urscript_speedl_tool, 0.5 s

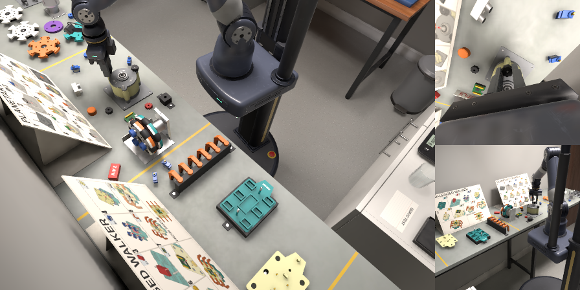R -325 712 737, 0 100 0, -1 0 100, 22. Base. Camera 1669, 5 84 54, 100 -6 0

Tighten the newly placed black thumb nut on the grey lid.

speedl(in_tool([0.000, 0.000, 0.001, 0.00, 0.01, 2.03]), a=5)
rq_move(255)
set_base([0.000, 0.000, 0.000])
